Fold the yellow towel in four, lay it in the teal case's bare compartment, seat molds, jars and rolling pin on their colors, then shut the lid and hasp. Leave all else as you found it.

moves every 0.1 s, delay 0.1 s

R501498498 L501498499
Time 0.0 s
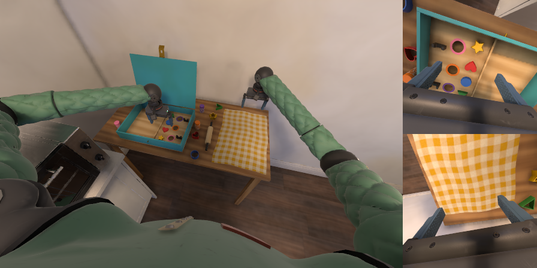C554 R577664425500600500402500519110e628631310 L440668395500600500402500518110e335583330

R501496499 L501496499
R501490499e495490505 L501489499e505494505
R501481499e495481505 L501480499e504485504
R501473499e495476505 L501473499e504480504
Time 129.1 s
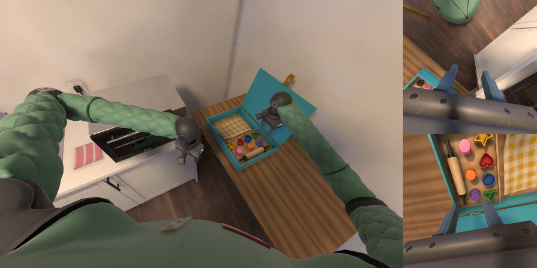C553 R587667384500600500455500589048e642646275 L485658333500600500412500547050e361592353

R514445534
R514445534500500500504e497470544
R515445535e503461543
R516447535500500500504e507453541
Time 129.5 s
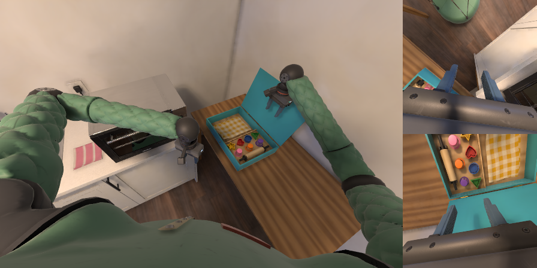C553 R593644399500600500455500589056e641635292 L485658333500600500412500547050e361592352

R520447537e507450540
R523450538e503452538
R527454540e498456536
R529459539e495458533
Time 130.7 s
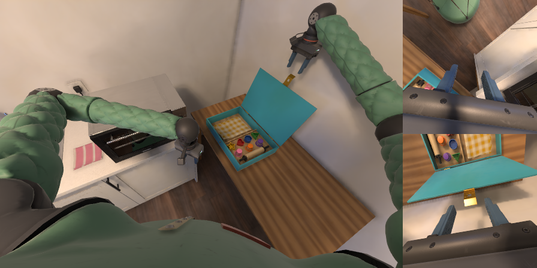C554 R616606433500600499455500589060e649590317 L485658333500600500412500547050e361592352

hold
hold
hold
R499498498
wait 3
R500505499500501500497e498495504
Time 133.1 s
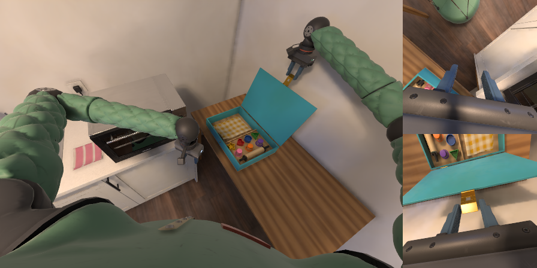C554 R618617434500600499455500589035e653586314 L485658333500600500412500547050e361592352

R499498499500500500497
hold
R499498499500500500497
hold
hold
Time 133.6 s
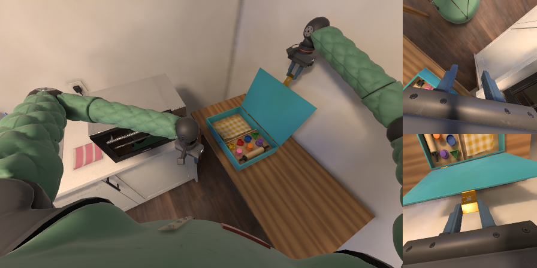C554 R618617434500600500455500589032e653587314 L485658333500600500412500547050e361592352

hold
R490496495501500499500
R478494489
R463492481501500498500
R451492476501500497500e496497505
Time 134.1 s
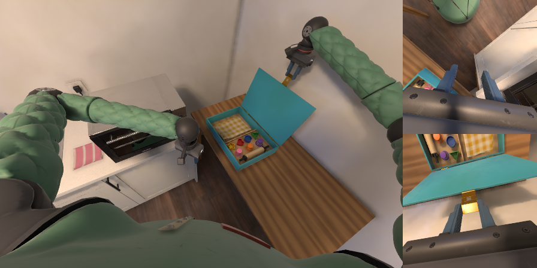C554 R614616432501600500456500590032e653587313 L485658333500600500412500547050e361592352

R444495472502499496500e497493506
R441498471502499497500e495494508
R440504470501499497500e493491511
R440509470501500497500e490496512
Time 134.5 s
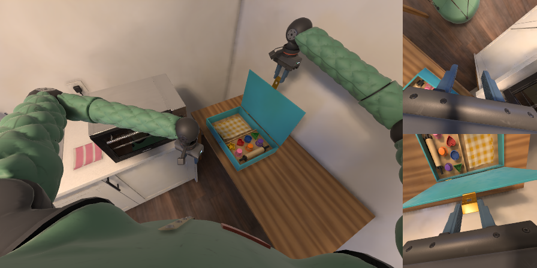C554 R594614422506600503456500590032e654585314 L485658333500600500412500547050e361592352

R442513471501500497500e485507513
R444518472501499497500e482512514
R445523472501499497500e483502516
R447527473502500497500e482501517
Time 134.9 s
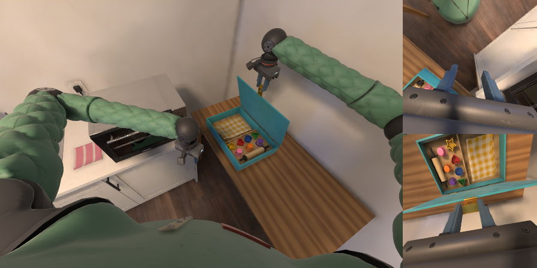C553 R570619411512599505456500590032e650585318 L485658333500600500412500547050e361592352

R449532473502500497500
R451536474501499497500
R454540475501499497500
R458542477502500497500
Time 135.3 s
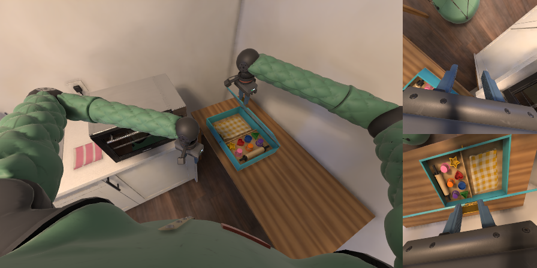C553 R549632400517598508456500590032e643589324 L485658333500600500412500547050e362592352

R460547479502500497500e471527511
R465549481501500497500e471526510
R468552482501500497500e472528507
R472554483502500497500e472530505
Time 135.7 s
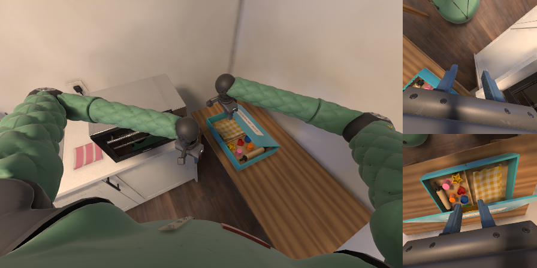C553 R532652392521597510456500590032e632600328 L485658333500600500412500547050e362592352

R476556486502500497500e473529503
R479558487501500497500e473529501
R485551490501500497500e476526500
R490541492502500497500e481521499
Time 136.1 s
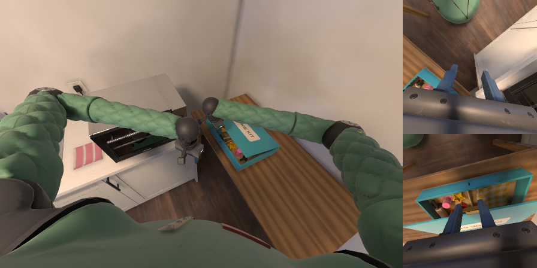C554 R522676386526596513456500590032e622612328 L485658333500600500412500547050e362592352

R493533494501500497500e484516500
R495526495501500498500e486512500
R497519496
R498514496
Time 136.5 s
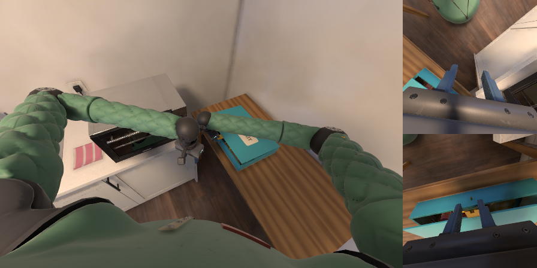C554 R518691384531594515456500590032e616618327 L485658333500600500412500547050e362592352

R499511497
R499507497
R499504498
R499503498
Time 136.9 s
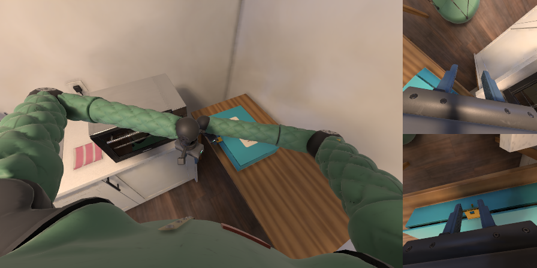C554 R518697384531594515456500590032e615621326 L485658333500600500412500547050e362592352

R500503498
R500502498
R500500498
hold
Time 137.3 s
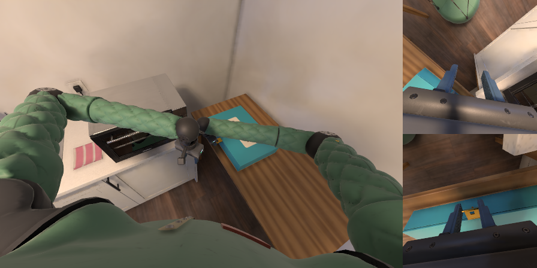C554 R518700384531594515456500590032e614623326 L485658333500600500412500547050e362592352

hold
R499506497
R500515497e493505500
R502521499
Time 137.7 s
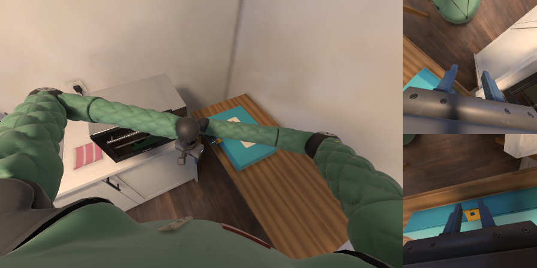C554 R517702384531594515456500590032e614623326 L485658333500600500412500547050e362592352

R506521501
R509520503
R512518504
R513514505
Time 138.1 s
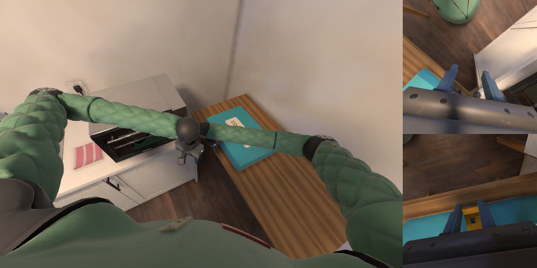C554 R520711385531594515456500590032e613626325 L485658333500600500412500547050e363592352

R513510505
R512506504e501498501
R511504503
R509502503
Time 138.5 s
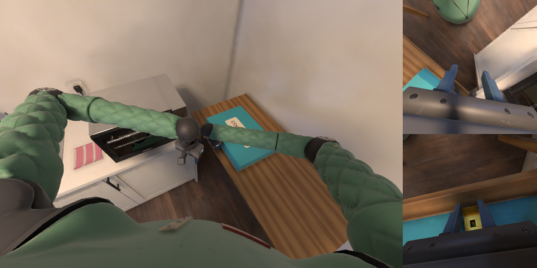C554 R524715388531594515456500590032e614627323 L485658333500600500412500547050e362592352

R507501502
R506500501
R506500501
hold
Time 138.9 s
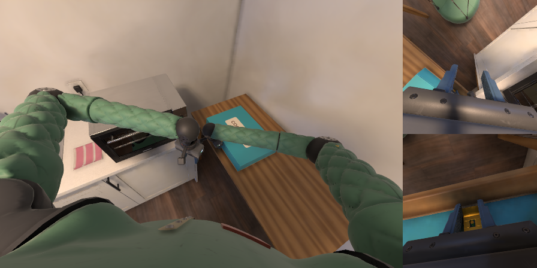C554 R527716389530594515456500590032e616626323 L485658333500600500412500547050e362592352

hold
hold
R501498499500500500490
R501498499500500500490
R501498499500500500490
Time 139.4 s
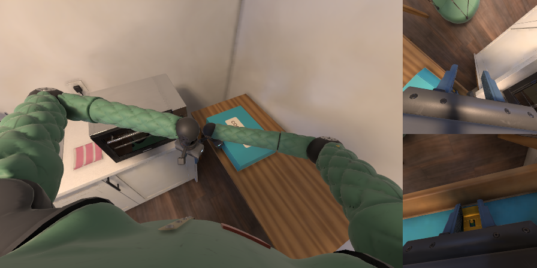C554 R527716389530594515456500590032e616626322 L485658333500600500412500547050e362592352

hold
R501498499500500500514
hold
hold
hold
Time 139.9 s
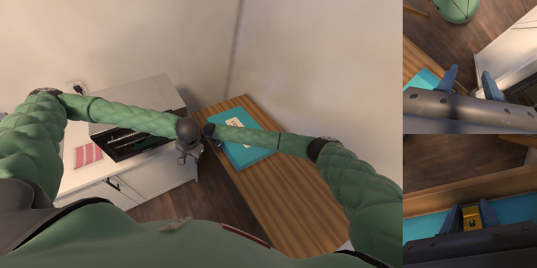C554 R527716389531594515456500590046e616626322 L485658333500600500412500547050e362592352

R500497498
R497488497
R494477495500500500505
R491463492e501488509
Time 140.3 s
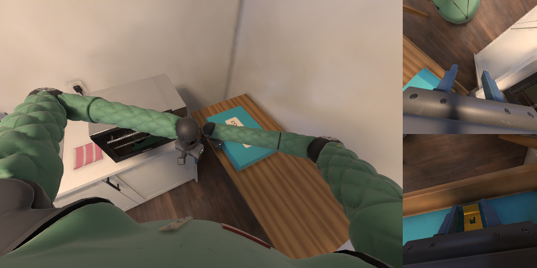C554 R526713388530594515456500590051e617626322 L485658333500600500412500547050e362592352

R491453487500500500511e503484510
R492445483e506483508
R495446480500500500507e508483506
R498453482
